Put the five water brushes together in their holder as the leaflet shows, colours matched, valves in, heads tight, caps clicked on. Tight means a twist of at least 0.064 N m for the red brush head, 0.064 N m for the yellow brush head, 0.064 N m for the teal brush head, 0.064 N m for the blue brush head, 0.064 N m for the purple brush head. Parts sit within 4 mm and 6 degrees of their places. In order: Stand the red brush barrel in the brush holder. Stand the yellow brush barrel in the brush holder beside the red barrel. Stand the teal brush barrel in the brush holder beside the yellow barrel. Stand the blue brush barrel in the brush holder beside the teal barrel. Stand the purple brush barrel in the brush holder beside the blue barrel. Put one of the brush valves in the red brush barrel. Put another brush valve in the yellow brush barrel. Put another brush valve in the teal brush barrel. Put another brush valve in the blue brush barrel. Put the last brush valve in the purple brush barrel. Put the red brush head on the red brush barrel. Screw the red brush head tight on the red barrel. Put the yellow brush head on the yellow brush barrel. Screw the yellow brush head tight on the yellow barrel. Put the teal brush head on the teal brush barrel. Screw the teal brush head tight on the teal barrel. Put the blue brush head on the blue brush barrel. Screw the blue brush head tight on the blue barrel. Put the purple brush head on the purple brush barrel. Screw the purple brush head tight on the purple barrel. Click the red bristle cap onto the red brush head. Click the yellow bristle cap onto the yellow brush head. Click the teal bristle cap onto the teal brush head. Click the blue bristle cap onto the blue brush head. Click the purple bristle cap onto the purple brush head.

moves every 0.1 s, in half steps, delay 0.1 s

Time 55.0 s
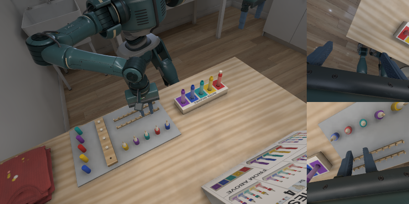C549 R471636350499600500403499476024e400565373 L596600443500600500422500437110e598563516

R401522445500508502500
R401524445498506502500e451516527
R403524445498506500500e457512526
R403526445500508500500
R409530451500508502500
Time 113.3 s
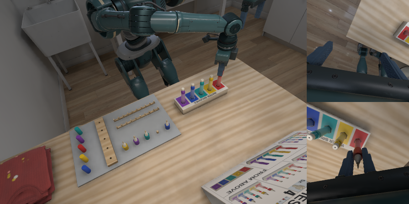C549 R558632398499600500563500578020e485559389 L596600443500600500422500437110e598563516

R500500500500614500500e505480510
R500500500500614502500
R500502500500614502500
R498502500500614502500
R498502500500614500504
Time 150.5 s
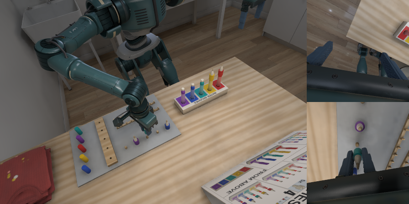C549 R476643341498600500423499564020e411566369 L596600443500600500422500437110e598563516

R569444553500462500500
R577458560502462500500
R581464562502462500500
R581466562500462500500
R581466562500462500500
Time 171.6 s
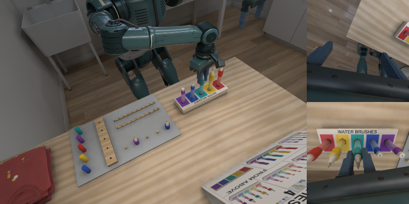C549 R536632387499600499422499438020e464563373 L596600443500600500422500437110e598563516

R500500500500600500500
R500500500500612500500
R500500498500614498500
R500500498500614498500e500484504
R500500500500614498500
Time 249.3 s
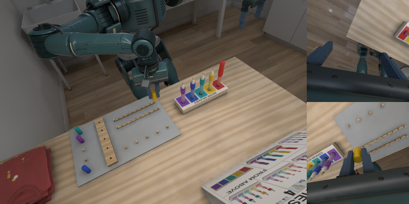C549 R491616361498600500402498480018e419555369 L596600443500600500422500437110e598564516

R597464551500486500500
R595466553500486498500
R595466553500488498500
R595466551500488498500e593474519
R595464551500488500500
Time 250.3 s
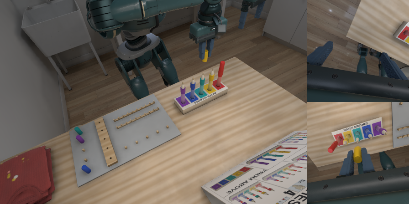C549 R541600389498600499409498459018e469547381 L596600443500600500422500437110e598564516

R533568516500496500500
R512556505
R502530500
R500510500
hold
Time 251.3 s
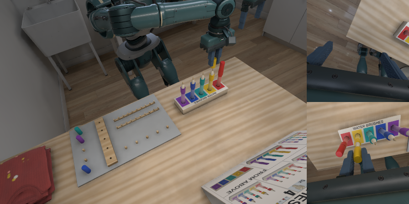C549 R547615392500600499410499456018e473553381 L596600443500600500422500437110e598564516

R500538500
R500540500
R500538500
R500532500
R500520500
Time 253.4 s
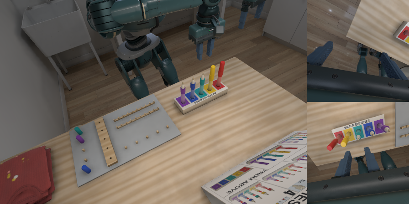C549 R531602388500600500408500461031e457546375 L596600443500600500422500437110e598564516

R392530469500512500500
R392534471500512502500
R392536469500510502500
R392534469500510502500e393522491
R394532469502512502500e394522499
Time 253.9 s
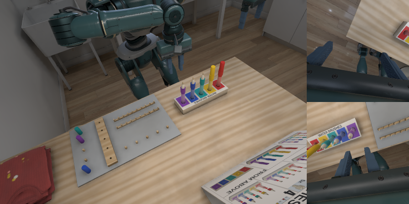C549 R503610380500600500404500471031e428551369 L596600443500600500422500437110e598564516

R394532471500512502500e396526507
R394534471500510502500e393534514
R394534469500510502500e393542522
R392534469500512502500e395542531
R392534469500512502500
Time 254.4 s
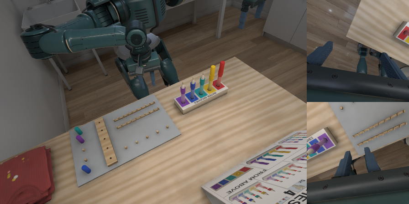C549 R475619372499600500402499481031e400560374 L596600443500600500422500437110e598564516

R394532469500510500500
R392532469500510500500
R392532471500512502500
R394534471500512502500
R394534469500510502500
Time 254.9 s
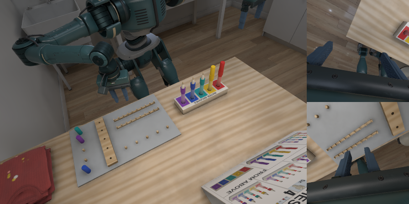C549 R447628364499600501400500490031e376573389 L596600443500600500422500437110e598564516

R392532467498510502500
R392532469498512502500e452542571
R394532471500512502500e461538564
R394532469500512500500e469534560 Le500494500
R394532469500510502500
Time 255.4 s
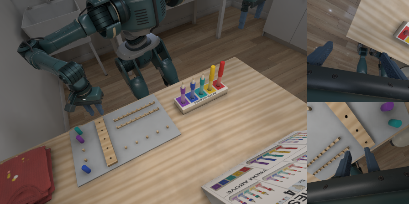C549 R418636356499600501400499501031e364584407 L596600443500600500422500437110e598563516

R396532471498510502500
R402534473498510502500
R423532478500508502500e491510524
R451526484500506500500
R478516493
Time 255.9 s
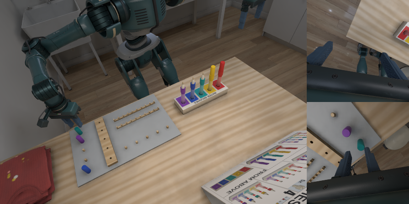C549 R396644350499600501400499508031e360587415 L596600443500600500422500437110e598563516

hold
hold
hold
hold
hold
R502518500
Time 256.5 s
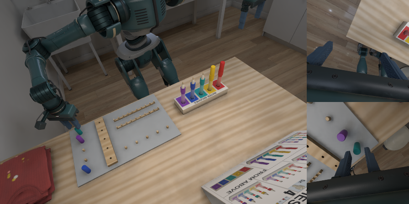C549 R396645350499600501400499509031e360587416 L596600443500600500422500437110e598563516

R504534500500500498495
R502540500
R502536500
R500522500
hold
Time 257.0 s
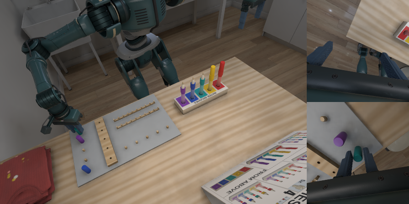C549 R396654350500600501400499509026e360586415 L596600443500600500422500437110e598563516

hold
R500500500500500500484
Re500508502
hold
hold
hold
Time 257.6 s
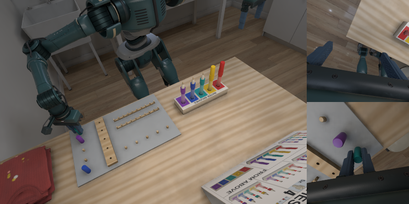C549 R396654350499600501400499509018e360587415 L596600443500600500422500437110e598563516

hold
R500474500
R506448502
R543442512500496500500
R579454522500490500500e509496478
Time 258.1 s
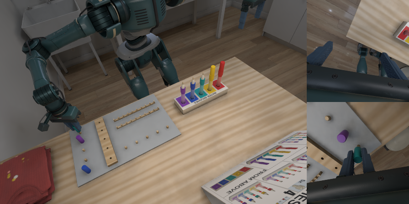C549 R399645351500600500400500508018e360586415 L595600443500600500422500437110e598563516

R604462527500488502500e516492461
R609468526500488500500
R610472528502488500500
R608472529502488498500
R610472528500488498500
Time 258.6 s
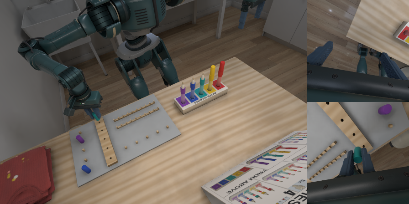C549 R427637358499600500400499497018e366580402 L596600443500600500422500437110e598563516

R610472528500488498500
R610472528500488500500
R608472529502488500500
R608472531502486498500
R610470528500488498500e585448438
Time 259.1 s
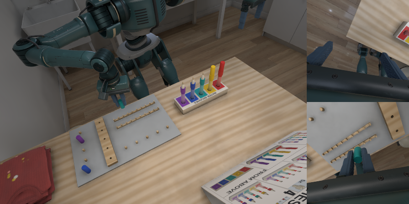C549 R456629366499600500401499485018e383570383 L596600443500600500422500437110e598563516

R610472528500488498500e597448443
R609470526500488500500e600450451
R608472529502488500500e602456461
R608470529500488498500
R608472529500488498500
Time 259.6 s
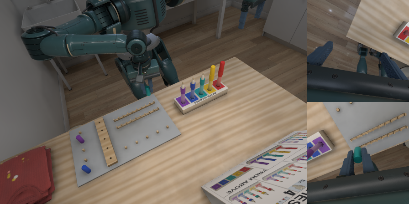C549 R484622373499600500403499475018e410557371 L596600443500600500422500437110e598563516

R608472529500488498500
R608472529500488498500
R610472528500486500500e610474502
R608472529500486500500e611476510
R608470529500488498500e605482517
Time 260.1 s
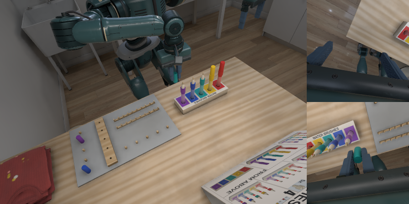C549 R513614381498600500407498464018e440550370 L596600443500600500422500437110e598563516

R608474529500488498500e603492523
R602482527500490498500e598496529
R577498518500492500500
R547510512500494500500
R520512503
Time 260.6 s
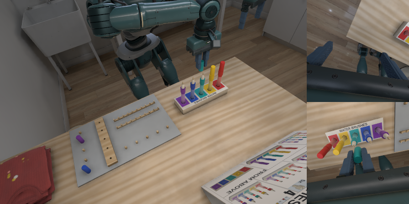C549 R535612387498600500410498456018e462550376 L596600443500600500422500437110e598563516

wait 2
R500500500
hold
R500506502500500498500
R498514502
R498524500
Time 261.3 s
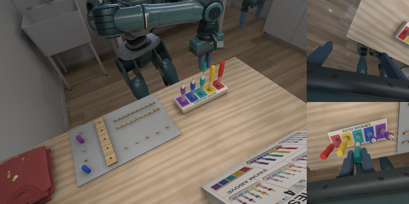C549 R536613387500600500410500456018e462551376 L596600443500600500422500437110e598563516

R500532500
R500538500
R500540502
R500536500
R500532500
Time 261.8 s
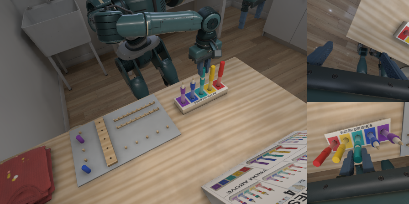C549 R536622387500600500410500456018e463555375 L596600443500600500422500437110e598563516

R500520500
R500514500
R500514498500500500500
hold
hold
R500510500
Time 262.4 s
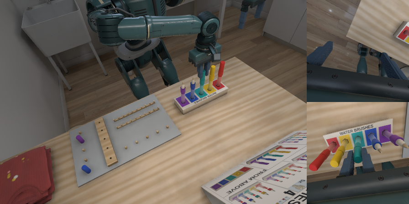C549 R536624387500600499410500456018e463556375 L595600443500600500422500437110e598563516

R500506500500500500513
R500502500
R500496498
hold
R500492500
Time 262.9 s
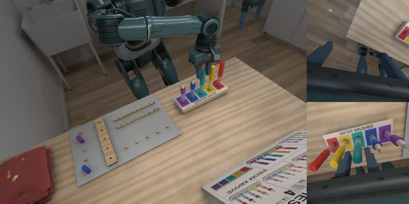C549 R536624387500600499410500456031e463556375 L596600443500600500422500437110e598563516

R500472500
R498448498
R483426489500502500500
R465420478500506500500e462458498
R440448461500512500500e437470487
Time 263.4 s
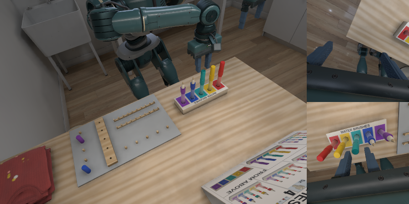C549 R533610385500600499409500458031e458549375 L596600443500600500422500437110e598563516

R421484448500514500500e419492478 L500500500
R411514440500516502500e411510477
R411526438500516502500e411514481
R413530440500516500500e411520485
R411532440500516500500e413522490
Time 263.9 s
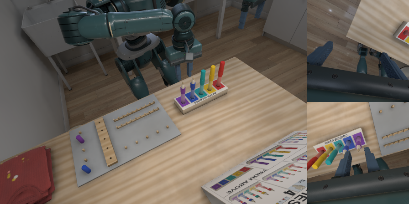C549 R511612370500600499404500471031e435551369 L596600443500600500422500437110e598563516

R411532440500516502500e416522496
R411530440500516502500e422524500
R413530440500516500500e422526504
R411532440500516500500e426528508
R411530438500516500500e432526511
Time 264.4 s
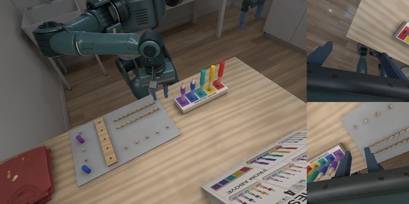C549 R487620354500600500401500485031e414557370 L596600443500600500422500437110e598563516

R413530440500516500500e437522515
R413530440500516500500
R411530440500516502500
R411532440500516502500
R411532440500516500500
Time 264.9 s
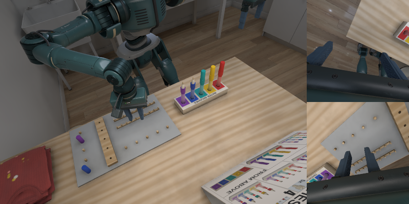C549 R464628338500600500400500500031e398564374 L596600443500600500422500437110e598563516

R411530440500516500500
R411530440500516500500
R413530440500516502500
R413530438498516502500e486504509
R411530438498516500500
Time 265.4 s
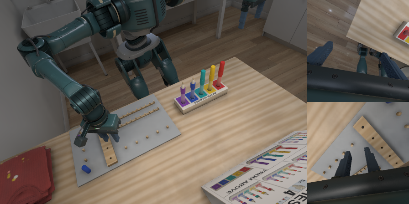C549 R440636323499600501401499514031e391568377 L596600443500600500422500437110e598563516

R413530440500516500500
R415532442500516500500
R421530446500514500500
R438528459498510500500
R461526474498508502500
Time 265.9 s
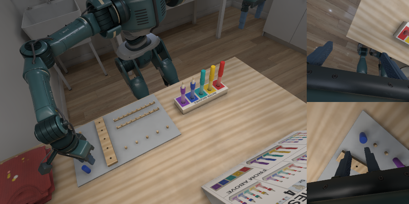C549 R420644309500600501404500527031e392571376 L596600443500600500422500437110e598563516

R481516487
hold
hold
hold
R500518500502500500500
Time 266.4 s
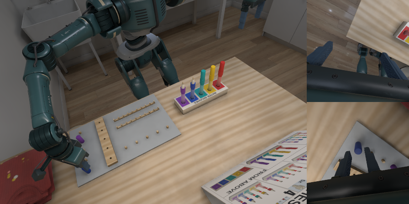C549 R417646307499600500404499529031e393572376 L596600443500600500422500437110e598563516

R498534498502500500495
R498540498
R498532500
R500518500
R500506500
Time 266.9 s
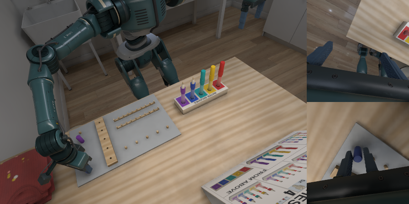C549 R417654307499600501404499529026e396575374 L596600443500600500422500437110e598563516

hold
R500500500500500500484
R500500500
hold
hold
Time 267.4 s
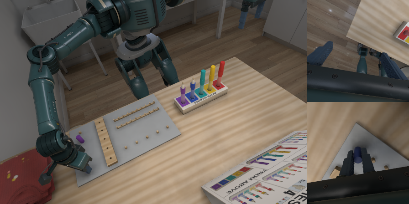C549 R417654307499600501404499528017e396575374 L596600443500600500422500437110e598563516

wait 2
R500472500
R504446504
R531432522500494498500
R558436541500488500500
R579448554500484500500e483480511
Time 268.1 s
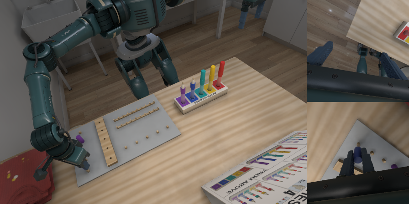C549 R421643310500600501403500526017e391571377 L596600443500600500422500437110e598563516

R589462562500482500500e492480506
R593470565502482500500
R593472565502482500500
R593470565500482500500
R593470565500482500500
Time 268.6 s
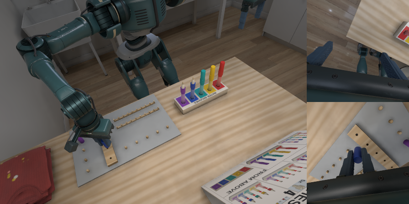C549 R444633326499600500401499510017e391567377 L596600443500600500422500437110e598563516

R593472565500482500500
R593472565502480500500
R593472563502480498500e547476480
R593472563500482498500e549472481
R591472563500482500500e557472481
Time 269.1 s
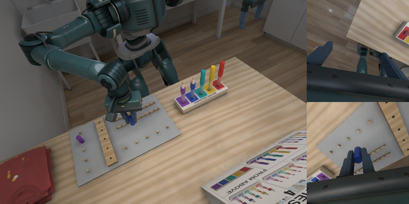C549 R469626343499600500400499493017e402562373 L596600443500600500422500437110e598563516

R593472565500482500500e567476481
R593472565500482500500e569474484
R591472565500482498500e573472488
R591470563500482498500
R593470563500482500500
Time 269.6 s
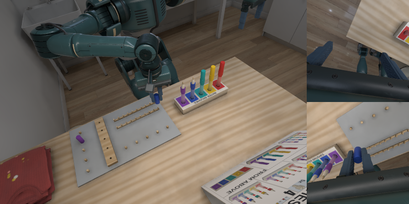C549 R493618360500600499403499477017e421554369 L596600443500600500422500437110e598563516

R593472563500480500500
R591472563502480500500
R589476564500482498500e589478511
R585482560500484498500e587480518
R566496545500488500500
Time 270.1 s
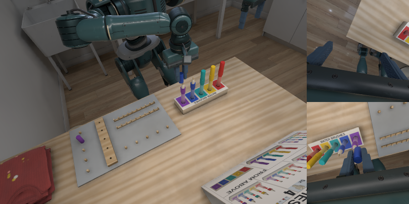C549 R517611377500600499408499461017e445549371 L596600443500600500422500437110e598563516

R541510528500492500500
R519512513
R506506504500498498500
hold
hold
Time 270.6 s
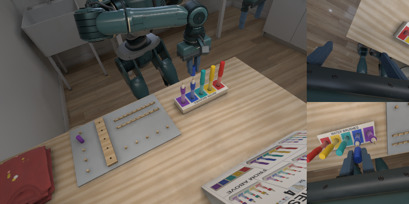C549 R525613382500600499410499456017e451550372 L596600443500600500422500437110e598563516

R500512500
R500526500502500502500
R500534500
R500532498
R500532500
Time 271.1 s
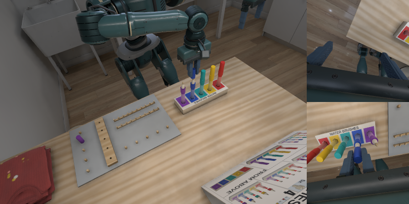C549 R525618382499600500410499456017e452553371 L596600443500600500422500437110e598563516

R500532500
R500532500
R500528500
R500516500
hold
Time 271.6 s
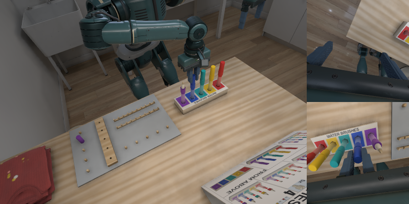C549 R525624382500600500410499456017e452555371 L596600443500600500422500437110e598563516

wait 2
R498510498
R498506498500500500513
R498502498
R500500500
R500500500
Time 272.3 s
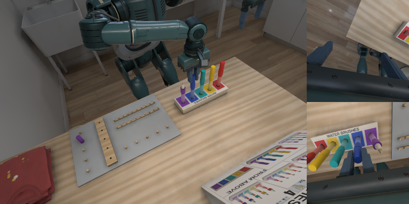C549 R525624382500600500410500456017e452556371 L596600443500600500422500437110e598563516

R500494500
R498472500
R498444498
R490416497498502500500e484456509
R478404493e472452509
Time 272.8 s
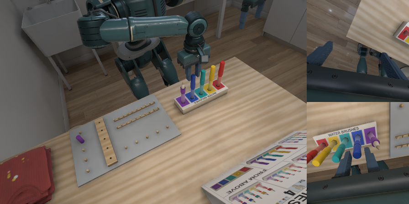C549 R525616382500600500410499456030e450551372 L596600443500600500422500437110e598563516

R447422483500506500500e444464501
R418458472502510500500
R400496465502514500500
R396522463500514502500
R398536463500512502500
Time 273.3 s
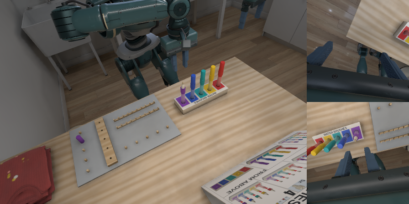C549 R507604376500600500407500464030e429548370 L596600443500600500422500437110e598563516

R398538465500512502500e400526505
R396540465500514500500
R398538465500514500500
R398538465500512502500
R398540465500512502500
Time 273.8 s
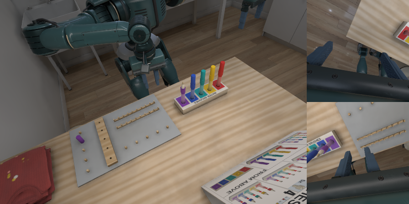C549 R480614366500600500403500475030e402558373 L596600443500600500422500437110e598563516

R396540465500514502500
R396538465500514500500
R398538463500514500500
R398538463500512502500
R398538465500512502500
